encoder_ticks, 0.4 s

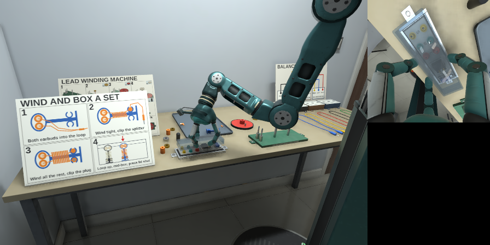R joints 1 5 111 38 -100 119, 417 59 57, 0 0 -100, -32 -95 0, 61, tips 0 -33 150, 45 26 152, -27 15 149. Torso joints 707. Base. Camera 159 766 468, 40 -83 -40, -90 -44 1
2064,2106,3310,2486,913,3406,61,0,-33,150,45,26,152,-27,15,149,707,0,0,2048

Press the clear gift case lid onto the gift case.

2102,2092,3285,2519,925,3365,46,0,-26,148,14,8,144,-16,9,145,707,0,0,2048
